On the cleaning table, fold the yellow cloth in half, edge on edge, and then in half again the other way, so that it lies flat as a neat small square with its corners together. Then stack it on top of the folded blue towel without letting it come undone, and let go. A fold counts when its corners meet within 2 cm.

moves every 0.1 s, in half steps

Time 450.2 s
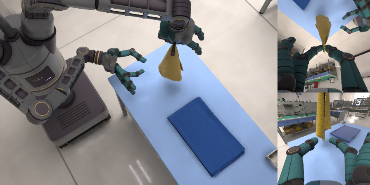C568 R486860434598514484484500401044t500462732i537664707m500535735r463664706e359816349 L532784426505597525402500520000t500517733i537376732m500489735r463376732e418676409

hold
hold
hold
hold
hold
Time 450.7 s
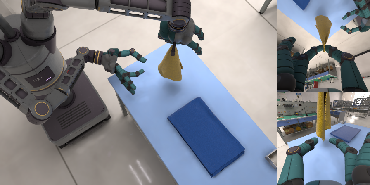C568 R486860434598514484484500401044t500462732i537664707m500535735r463664706e359816349 L532784426505597525402500520000t500517733i537376732m500489735r463376732e418676409

hold
hold
hold
hold
hold
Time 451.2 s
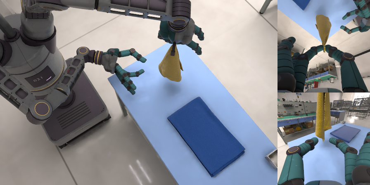C568 R486860434598514484484500401044t500462732i537664707m500535735r463664706e359816349 L532784426505597525402500520000t500517733i537376732m500489735r463376732e418676409

hold
hold
hold
hold
hold
hold
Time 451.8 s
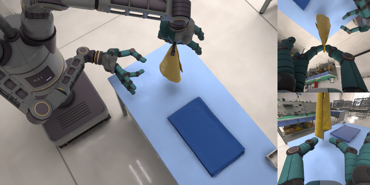C568 R486860434598514484484500401044t500462732i537664707m500535735r463664706e359816349 L532784426505597525402500520000t500517733i537376732m500489735r463376732e418676409

R503484498t500505500m500495500e516474500
R511468496501500497500e534444499
R522448494500500496500t500505500m500495500e548412500 L496496500500502500500
R528436493498500497500t500503499i500499500m500496499r500499501e554396506
R535418489498500497500t500507498i500496503m500490497r500495505e559368510
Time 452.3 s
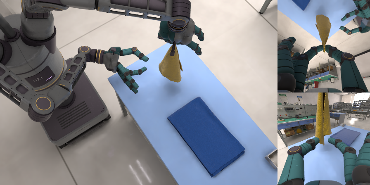C568 R490853433598511484484501401035t500467732i537664707m500530735r463664706e368799349 L532784426505597525402500521000t500517733i537376732m500489735r463376732e418676409

R539408487500500496500t500502499i500500499m500497499r500500501e548376512
R541402488499500494500t500505499i500496504m500493498r500495505e528406505 L497494502
R541406488497502495500t500498501i500503498m500505502r500503498e512438498
R539414487497502495500e505458497 L496494500
R537426488
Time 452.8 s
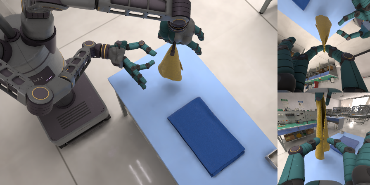C568 R502828428598505483483500401028t500470731i537664707m500527734r463662708e375776350 L532784426505597525402500521000t500517733i537376732m500489735r463376732e418675409

R535440489500500496500
R533454493
R529466495
R525474495
R512484498
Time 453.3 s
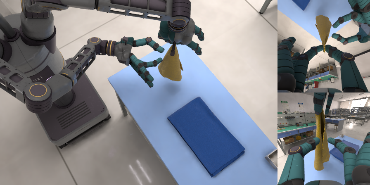C568 R512817426598504483483500401031t500469732i537664707m500529735r463663708e376770350 L532784426505597525402500521000t500517733i537376732m500489735r463376732e418675409

R500492500
hold
hold
hold
L497496502
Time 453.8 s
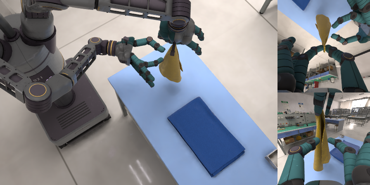C568 R512816426599504483483500401031t500469732i537664707m500529735r463663708e376769350 L532784426505597525402500521000t500517733i537376732m500489735r463376732e418675409

hold
hold
hold
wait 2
R505486497
R513478495
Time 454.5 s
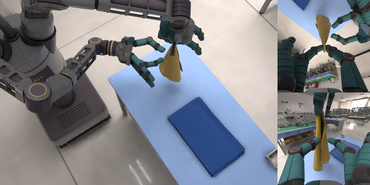C568 R513816426599504483483500401031t500469732i537664707m500529735r463663708e376769350 L532784426505597525402500521000t500517733i537376732m500489735r463376732e418675409

R520474491
R523476492
R523482492
R522486494
R523492496
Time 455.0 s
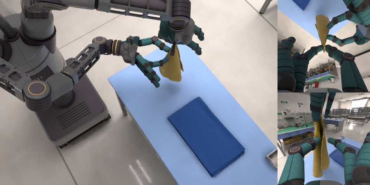C568 R520812424599504483483500401031t500469732i537664707m500529735r463663708e377766351 L532784426505597525402500521000t500517733i537376732m500489735r463376732e418675409

R523494496
R521496497
R521494497
R520494495
R517496497
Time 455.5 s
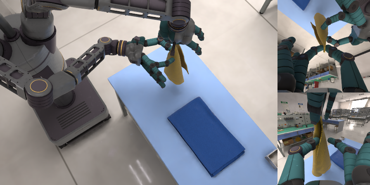C568 R527811423599503483483500401031t500469732i537664707m500529735r463663708e379766354 L532784426505597525402500521000t500517733i537376732m500489735r463376732e418675409

R508496498
R500496500
hold
hold
hold
